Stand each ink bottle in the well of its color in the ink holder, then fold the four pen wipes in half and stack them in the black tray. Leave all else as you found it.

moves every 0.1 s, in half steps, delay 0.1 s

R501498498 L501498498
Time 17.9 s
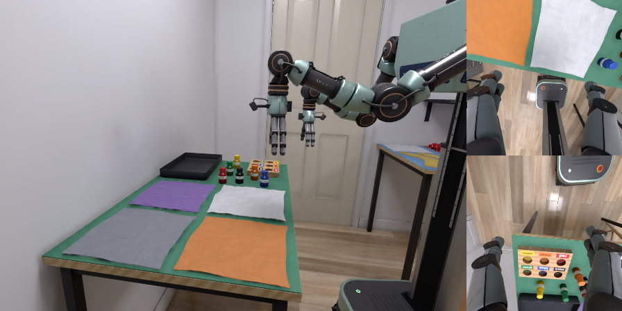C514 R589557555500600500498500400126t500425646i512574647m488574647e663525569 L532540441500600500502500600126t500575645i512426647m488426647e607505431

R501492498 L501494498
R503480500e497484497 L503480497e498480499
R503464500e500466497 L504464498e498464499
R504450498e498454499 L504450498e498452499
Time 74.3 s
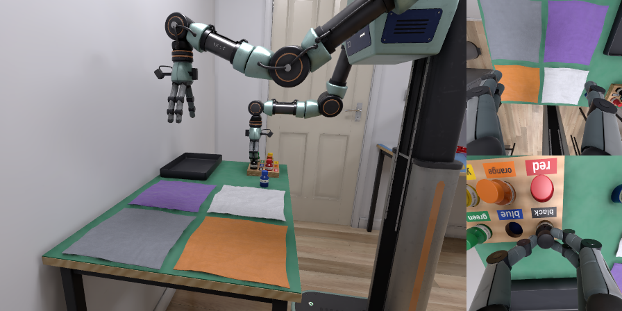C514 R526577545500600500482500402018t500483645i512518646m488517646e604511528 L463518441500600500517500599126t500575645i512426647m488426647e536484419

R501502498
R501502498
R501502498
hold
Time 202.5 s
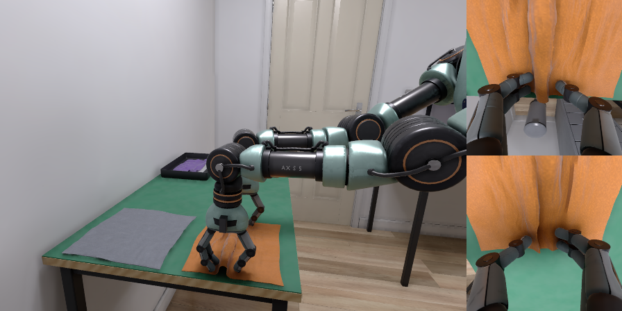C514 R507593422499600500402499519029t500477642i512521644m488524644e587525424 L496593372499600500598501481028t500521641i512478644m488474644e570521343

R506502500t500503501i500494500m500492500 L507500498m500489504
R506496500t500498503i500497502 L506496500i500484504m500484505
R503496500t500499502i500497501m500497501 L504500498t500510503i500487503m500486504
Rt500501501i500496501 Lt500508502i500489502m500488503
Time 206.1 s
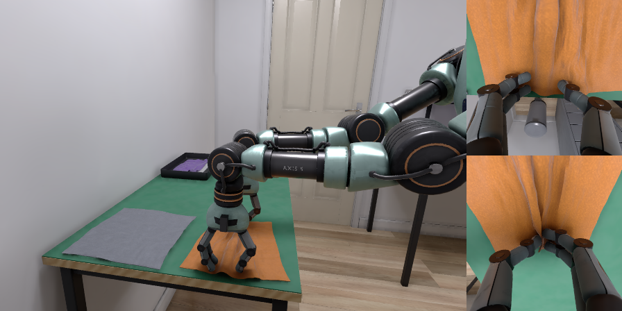C514 R507593422499600500402499519000t500489643i512505644m488506644e587525424 L497593372498600500598502481042t500530645i512471646m488471646e571522343

L501490498t500517500
Lt500509500i500490500
L506498502502500501500
L510498504
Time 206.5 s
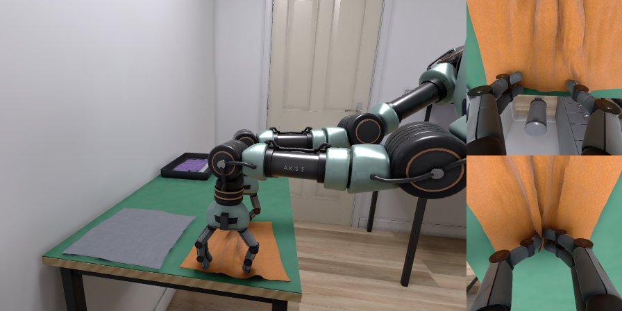C514 R507593422499600500402499519000t500489643i512505644m488506644e587525424 L497592372498600500598502481072t500546645i512457646m488457646e572523343

L513498503
L510498504
hold
hold
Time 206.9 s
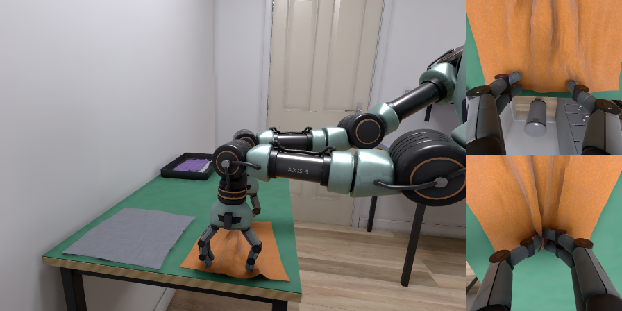C514 R507593422499600500402499519000t500489643i512505644m488506644e587525424 L498592372497600501598503481073t500546646i512456646m488456646e574527344

L502500501
hold
hold
L501500498
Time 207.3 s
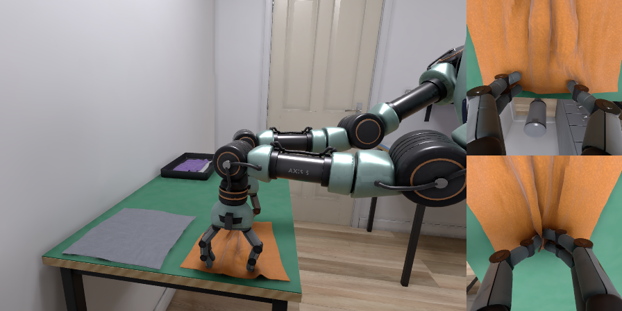C514 R507593422499600500402499519000t500489643i512505644m488506644e587525424 L499592373497600501598503481073t500546646i512456646m488456646e574527344

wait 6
L500500500
hold
L501498498
hold
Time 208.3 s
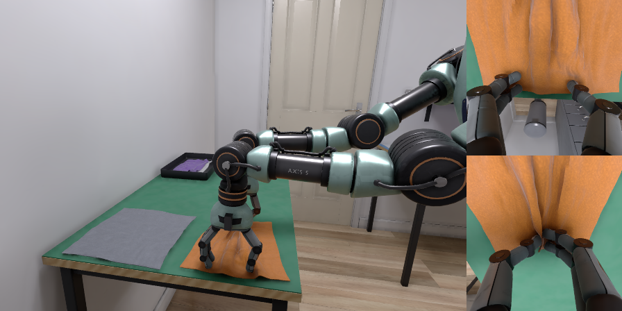C514 R507593422499600500402499519000t500489643i512505644m488506644e587525424 L498592373497600500598503481073t500546646i512456646m488456646e574526344

L501500498
L502502501500502497500
L502506501
L503506500
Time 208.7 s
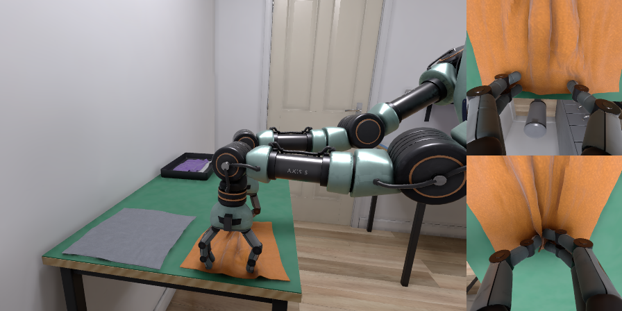C514 R507593422499600500402499519000t500489643i512505644m488506644e587525424 L499593373499600500598501480073t500546646i512456646m488456646e574526344

L503506500
L503508500
hold
L503506500t500499500
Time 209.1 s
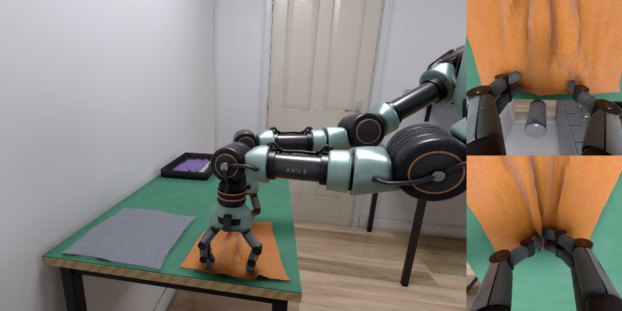C514 R507593422499600500402499519000t500489643i512505644m488506644e587525424 L498593373499600500598501480073t500546645i512456646m488456646e573524344

hold
Lm500499501
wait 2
Lt500494500i500505500m500505500
hold
Li500505500
Lt500499500i500505500m500505500
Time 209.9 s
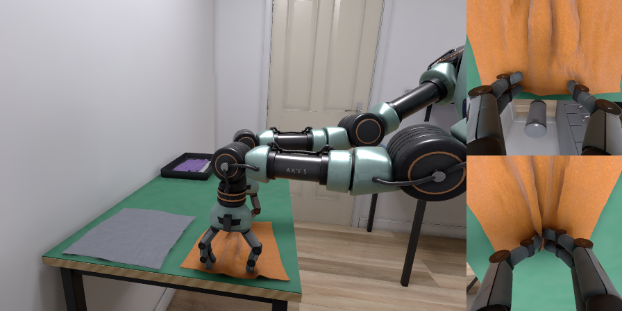C514 R507593422499600500402499519000t500489643i512505644m488506644e587525424 L498593373499600500598502480070t500546645i512459646m488457647e573525344

Li500505500
Li500505500m500501500
L504504498i500505500
Li500505500
L504506498i500505500
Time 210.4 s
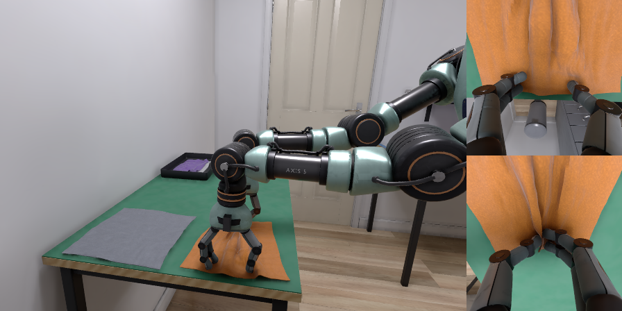C514 R507593422499600500402499519000t500489643i512505644m488506644e587525424 L498593373499600500598502480068t500546645i512465646m488457646e573525344

Li500505500
Li500505500
Li500505500
hold
Li500505500
hold
Li500506500
hold
L506508500i500502499m500501500
Lt500488500i500509498m500509500
Lt500477497i500516496m500516498
L504506498t500470494i500521494m500522496
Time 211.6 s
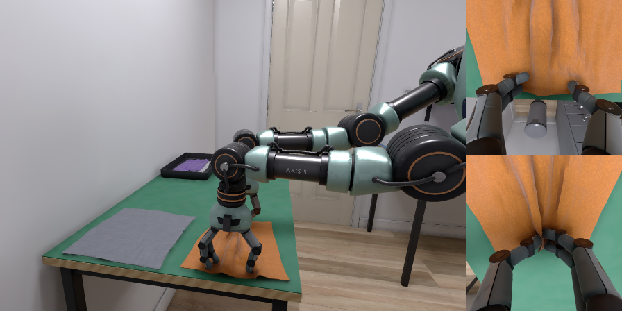C514 R507593422499600500402499519000t500489643i512505644m488506644e587525424 L498593373498600501598502480065t500546645i512469646m488459647e573525344

Lt500472494i500518495m500522496
Lt500479494i500517496m500520496
Lt500486497i500514498m500517497
Lt500489497i500512498m500515497
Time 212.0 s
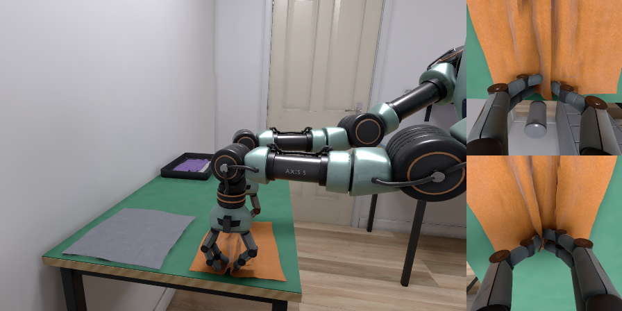C514 R507593422499600500402499519000t500489643i512505644m488506644e587525424 L498594373499600500598501480011t500514639i512492641m488480643e573525344

L503500500t500491498i500511498m500511498
L503502500t500490497i500512497m500509499
L503504500t500489496i500514496m500507499
Lt500488495i500514495m500508498
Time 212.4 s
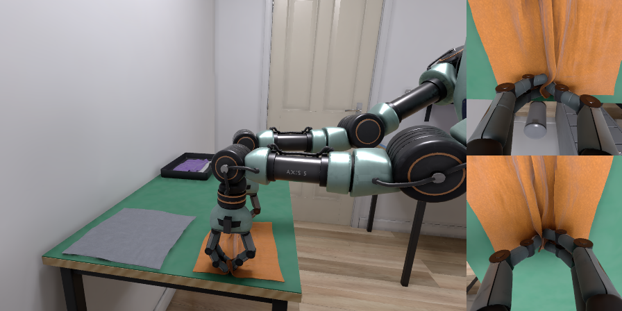C514 R507593422499600500402499519000t500489643i512505644m488506644e587525424 L498594373499600501598502480000t500510640i512497643m488493642e573525344

Lt500486494i500515494m500508497
Li500515494m500508497
Lt500485493i500516493
hold
Lt500484493m500508497
hold
L504506498m500508496
Lt500484492i500517492m500509496
Lt500483492i500518492
hold
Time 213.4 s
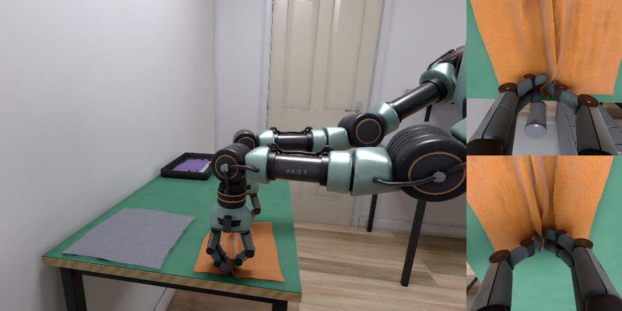C514 R507593422499600500402499519000t500489643i512505644m488506644e587525424 L498593373498600501598502480000t500510642i512498645m488496643e573525344

hold
Lm500509495
R503502500 L504504498t500482491i500518491
R503498500 L503500500
R503492500 L504494501
R504482498502500501500 L504484501i500519491
R504474498 L504474501499498502500m500509496
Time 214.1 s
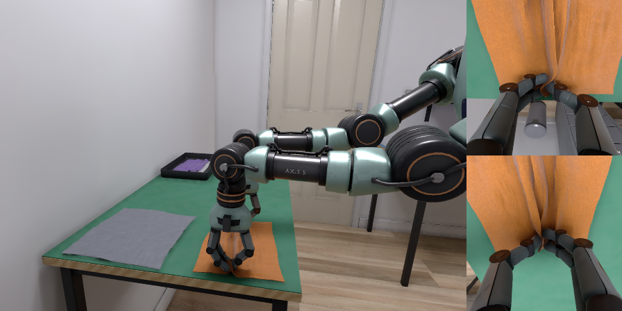C514 R507593422499600500402499519000t500489643i512505644m488506644e587526424 L498593373499600501598501480000t500510643i512498645m488496643e573525344

R504466498 L504466501
R501462498497500503500 L503462500503500503500m500510495
R498458499495500503500 L500458500506500502500t500481490i500520490
R497456500493498505500 L497456500509500502500
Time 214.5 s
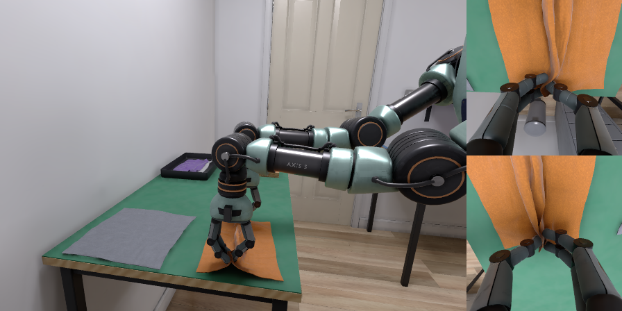C514 R507587422497600500402498519000t500489643i512505644m488506644e588527423 L498587373498600501598502481000t500510643i512498646m488497643e575527344

R496454502492498506500 L496454502509500502500
R496454502491500508500 L494454500510500504500
R496456502492500506500 L493456502510500504500
R494456500493498508500 L492458501509500505500
